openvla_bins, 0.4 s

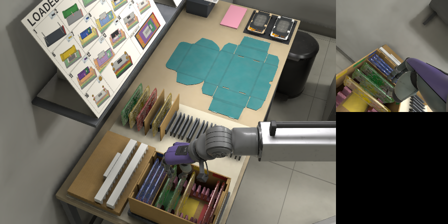R 24 186 1203, 2 63 77, -94 -25 22, 16, tips 15 32 122, 24 63 123, 6 63 123, -8 30 76, -18 32 67. Base. Camera 1205, 0 -63 -77

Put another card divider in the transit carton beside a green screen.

124 75 175 128 128 130 44 128 128 128 128 128 128 128 128 128 128 128 128 128 128 129 128 128 128
